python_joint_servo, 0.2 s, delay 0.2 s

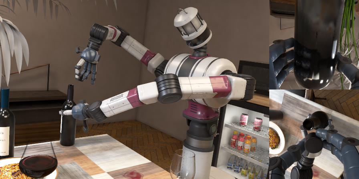R joints 153 52 54 106 -77 -77 -160, 592 -308 340, 32 -5 -95, -85 -45 -26, 25, tips 0 -22 144, 23 12 146, 0 20 147, -23 79 145. L joints 102 -15 52 51 54 -26 143, 628 -326 167, 12 -96 -25, 99 13 0, 65, tips 0 44 145, 23 -40 147, 0 -39 147, -23 -38 146. Torso joints 149. Camera 1202 914 540, -60 -78 -17, -80 59 10
right.servo_j([2.667, 0.902, 0.938, 1.843, -1.336, -1.349, -2.799])
right.gripper.move(0.025)
right.move_thumb(0.000, -0.022, 0.144)
right.move_index(0.023, 0.012, 0.146)
right.move_middle(0.000, 0.020, 0.147)
right.move_ring(-0.023, 0.079, 0.145)
left.servo_j([1.786, -0.262, 0.911, 0.890, 0.946, -0.449, 2.491])
left.gripper.move(0.065)
left.move_thumb(0.000, 0.044, 0.145)
left.move_index(0.023, -0.040, 0.147)
left.move_middle(0.000, -0.039, 0.147)
left.move_ring(-0.023, -0.038, 0.146)
torso.move(0.149)

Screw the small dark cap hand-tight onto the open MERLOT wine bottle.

right.servo_j([2.612, 0.890, 0.915, 1.775, -1.359, -1.300, -2.850])
right.gripper.move(0.010)
right.move_thumb(0.000, -0.005, 0.138)
right.move_index(0.023, -0.001, 0.141)
right.move_middle(0.000, 0.005, 0.142)
left.servo_j([1.785, -0.263, 0.911, 0.889, 0.946, -0.449, 2.491])
left.gripper.move(0.050)
left.move_thumb(0.000, 0.017, 0.139)
left.move_index(0.023, -0.024, 0.144)
left.move_middle(0.000, -0.022, 0.144)
left.move_ring(-0.023, -0.022, 0.144)
